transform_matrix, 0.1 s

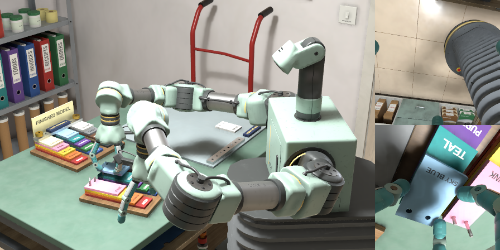R 574 -291 920, 4 9 -100, 41 90 10, 60, tips 0 -45 147, 27 20 146, -28 20 146. L 428 150 1049, 0 0 -100, 0 -100 0, 142, tips 0 82 147, 71 -41 147, -71 -41 147. Base. Camera 369 1353 1840, -2 -90 -43, -100 3 -1
right matrix: -0.909 0.415 0.040 0.574 0.417 0.905 0.091 -0.291 0.001 0.100 -0.995 0.920; gripper: 0.060; thumb: 0.000 -0.045 0.147; index: 0.027 0.020 0.146; middle: -0.028 0.020 0.146
left matrix: 1.000 0.001 -0.002 0.428 0.001 -1.000 0.001 0.150 -0.002 -0.001 -1.000 1.049; gripper: 0.142; thumb: 0.000 0.082 0.147; index: 0.071 -0.041 0.147; middle: -0.071 -0.041 0.147
base: 0.000 0.000 0.000

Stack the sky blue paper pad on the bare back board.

right matrix: -0.909 0.415 0.040 0.574 0.416 0.905 0.091 -0.291 0.001 0.099 -0.995 0.913; gripper: 0.045; thumb: 0.000 -0.038 0.146; index: 0.027 0.016 0.145; middle: -0.029 0.016 0.146
left matrix: 1.000 0.001 -0.001 0.428 0.001 -1.000 0.002 0.150 -0.001 -0.002 -1.000 1.050
